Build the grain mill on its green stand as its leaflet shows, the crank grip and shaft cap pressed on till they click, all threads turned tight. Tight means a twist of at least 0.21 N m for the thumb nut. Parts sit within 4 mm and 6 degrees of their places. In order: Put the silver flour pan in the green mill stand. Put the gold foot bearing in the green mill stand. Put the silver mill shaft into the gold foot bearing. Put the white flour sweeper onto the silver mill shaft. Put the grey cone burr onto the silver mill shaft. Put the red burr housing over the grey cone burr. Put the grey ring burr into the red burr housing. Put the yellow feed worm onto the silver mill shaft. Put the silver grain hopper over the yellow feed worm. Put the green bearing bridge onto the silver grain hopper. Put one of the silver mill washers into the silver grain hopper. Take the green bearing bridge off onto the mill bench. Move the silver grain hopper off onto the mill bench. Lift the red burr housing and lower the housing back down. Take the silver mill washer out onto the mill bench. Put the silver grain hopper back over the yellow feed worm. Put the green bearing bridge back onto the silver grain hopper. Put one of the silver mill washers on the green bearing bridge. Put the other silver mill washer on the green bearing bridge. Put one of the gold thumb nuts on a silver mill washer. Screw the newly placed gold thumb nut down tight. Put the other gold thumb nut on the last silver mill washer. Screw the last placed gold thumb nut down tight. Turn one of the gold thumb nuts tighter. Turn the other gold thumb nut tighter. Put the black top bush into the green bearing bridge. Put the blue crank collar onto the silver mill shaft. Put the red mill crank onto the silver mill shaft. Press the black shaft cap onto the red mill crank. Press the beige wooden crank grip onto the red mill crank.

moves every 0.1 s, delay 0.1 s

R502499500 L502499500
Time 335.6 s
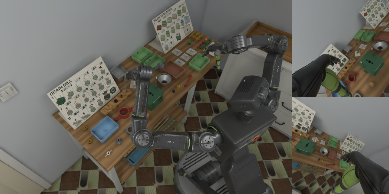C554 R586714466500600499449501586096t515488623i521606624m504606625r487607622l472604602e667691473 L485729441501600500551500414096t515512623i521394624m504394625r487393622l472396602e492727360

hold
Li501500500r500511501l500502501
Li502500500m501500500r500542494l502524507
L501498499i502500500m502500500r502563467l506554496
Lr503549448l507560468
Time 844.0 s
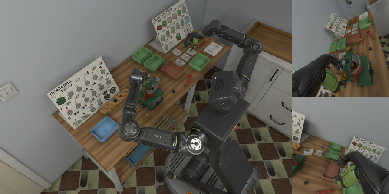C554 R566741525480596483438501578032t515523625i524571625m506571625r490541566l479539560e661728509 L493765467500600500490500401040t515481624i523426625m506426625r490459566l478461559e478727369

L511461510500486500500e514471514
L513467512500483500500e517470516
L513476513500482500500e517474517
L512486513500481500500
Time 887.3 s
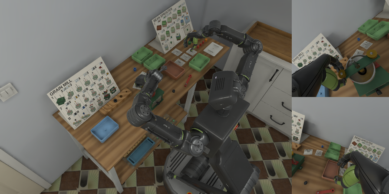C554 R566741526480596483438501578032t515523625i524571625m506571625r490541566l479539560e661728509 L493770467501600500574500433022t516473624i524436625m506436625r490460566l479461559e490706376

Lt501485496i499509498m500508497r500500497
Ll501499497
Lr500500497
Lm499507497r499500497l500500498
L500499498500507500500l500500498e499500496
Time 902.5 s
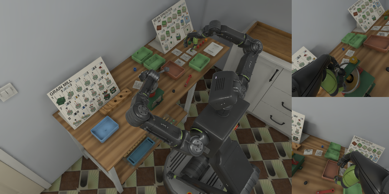C554 R566741525480596483438501578032t515523625i524571625m506571625r490541566l479539560e661728509 L502772477511599508547502412011t517471606i518436608m507455563r490457556l478458551e488709379

L501503498
L501504498
L500504498
L500504498
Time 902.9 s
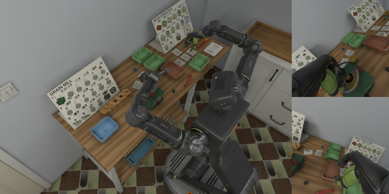C554 R566741525480596483438501578032t515523625i524571625m506571625r490541566l479539560e661728509 L502774477512599508547502412011t517471606i518436608m507455563r490457556l478458551e487710378

L500503498
hold
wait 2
Lt500497498i501504498
Lt500501500i500501500
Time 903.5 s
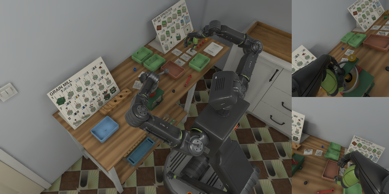C554 R566741526479596483438501578032t515523625i524571625m506571625r490541566l479539560e661728509 L502775477512599508547502412011t517471606i518436608m507455563r490457556l478458551e487711378

Lt500502500i500498500
L500499499t499505501i499496500
Lt499509501i499490499m500501503r500501502l500501501
Lt499506500i499492499m500501507r500503503l500502504
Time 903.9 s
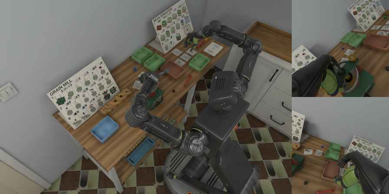C554 R566741525480596483438501578032t515523625i524571625m506571625r490541566l479539560e661728509 L502775477512599508547502412014t517474607i517434608m507455563r490457556l478458551e487711378

Li500496499m500502507r500502506l500501503
Lm500500506r500501504l501501505
Lm500500504
Lm500500503r500500502l501501504
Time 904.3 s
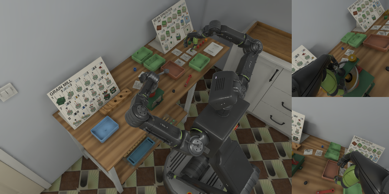C554 R566741525480596483438501578032t515523625i524571625m506571625r490541566l479539560e661728509 L502775477512599508547502412023t516479607i517427607m507457571r490460561l478460555e487711379

Lr500500502l500500502
Lr500500502l500500502
Lr500500502
R498505501501501499500t500495500i500505500m500505500 L500495498r500500502
R495516505501502498500 L500489498
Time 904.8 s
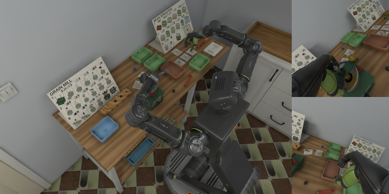C554 R566741525480596483438501578032t515523625i524571625m506571625r490541566l479539560e661728509 L502775477512599508547502412023t516479607i517427607m507457574r490460565l479461559e487711379

R491528510502504497500m500503500 L497483494501499500500
R488537514503505495500 L493479487501498500500
R486542516504506494500 L487478476500495499500e500492474
R486543516504506495500 L481479466501493498500e498494464
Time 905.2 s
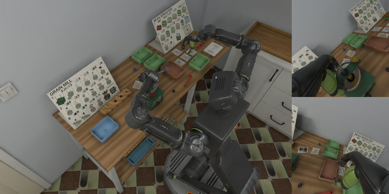C554 R563750530483597486441501581042t515518625i524575625m506575625r490541566l479539560e658729511 L501770476511599509548503412023t516479607i517427607m507457574r490460566l479461560e487709375

R486544517504506495500 L476480458501491498500e496498455
R486544517504506494500 L474481454501490498500e497503453
R486544517504507494500 L473482453501490498500e499506452
R486543518505507495500 L472482454501490498500e501509454
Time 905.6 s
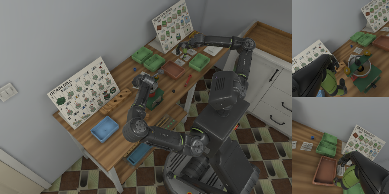C554 R557770538490599492449502586042t515518625i524576625m506575625r490541566l479539560e650729514 L492761461513598512558502419023t516479607i517427607m507457574r490460566l479461560e486708356

R487539516504506495500 L472482453501490498500e503511455
R490532513503504496500 L473483453500490497500e504514458
R494521509503503498500e485509505 L473482453500490497500e505516461
R498508503 L474482454501491498500e506517465
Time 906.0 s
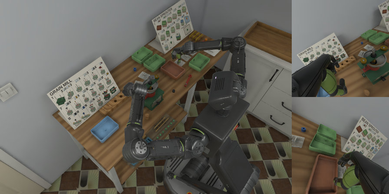C554 R551790546499600498457501590042t515518625i524576625m506575625r490541566l479539560e639730517 L478753438514598517571502430023t516479607i517427607m507457574r490460566l479461560e487713336

L474481454501490499500e507517467
R501498499500500500500 L474481454501490498500
L476484460500491498500
L480487467500493499500e501517487
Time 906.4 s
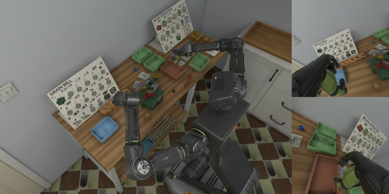C554 R550793547500600500458500591042t515518625i524576625m506575625r490541566l479539560e638732518 L467745419514597521581501441023t516479607i517427607m507457574r490460566l479461560e490722321

L486490478500495499500e500512492
L495496490
hold
hold
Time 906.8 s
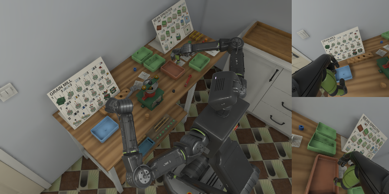C554 R550793547500600499458500591042t515518625i524576625m506575625r490541566l479539560e637732518 L460742409515596523585499448023t516479607i517427607m507457574r490460566l479461560e491727316

hold
hold
hold
L502499500
hold
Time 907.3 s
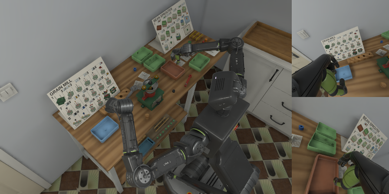C554 R550793547500600499458500591042t515518625i524576625m506575625r490541566l479539560e637732518 L460742409515596522585499448023t516479607i517427607m507457574r490460566l479461560e491726316

L502498500
hold
hold
hold
B499497507
